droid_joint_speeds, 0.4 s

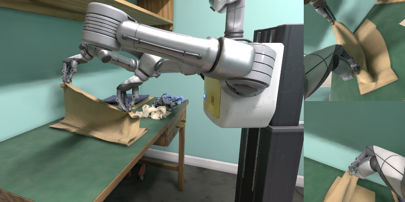R joints 65 54 -45 104 42 -82 85, 774 -231 1035, 28 25 -93, 90 -41 16, 0, tips 17 40 135, 26 53 135, 10 56 136, -11 51 131. L joints 105 24 -80 113 -115 91 -94, 461 -85 926, 9 24 -97, -93 36 0, 0, tips 17 -39 134, 26 -52 135, 8 -52 136, -11 -52 132. Torso joints 609. Base. Camera 343 752 1171, 1 -97 -25, -100 -1 -1

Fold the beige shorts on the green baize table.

[-0.07, 0.03, 0.05, 0.02, 0.02, 0.07, 0.02, 1.00, 0.000, 0.000, 0.000, 0.000, 0.000, 0.000, 0.000, 0.000, 0.000, 0.000, 0.000, 0.000, 0.02, -0.04, -0.02, -0.02, 0.00, 0.02, -0.01, 1.00, 0.000, 0.000, 0.000, 0.000, 0.000, 0.000, 0.000, 0.000, 0.000, 0.000, 0.000, 0.000, 0.000, 0.000, 0.000, 0.000]
